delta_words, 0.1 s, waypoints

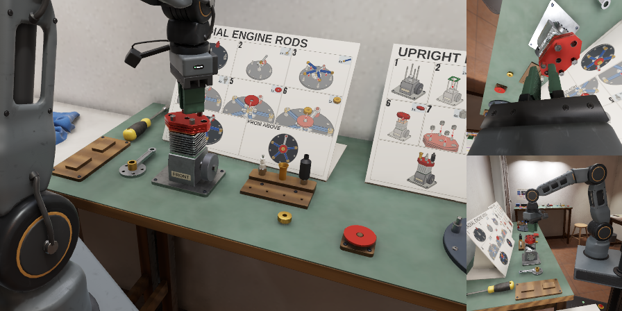R -73 306 763, 0 100 1, -38 -1 93, 17. Base. Camera 488, 1 48 88, 100 -2 0

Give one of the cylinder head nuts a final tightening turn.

R down 18 near 1 ccw 5 B500500500
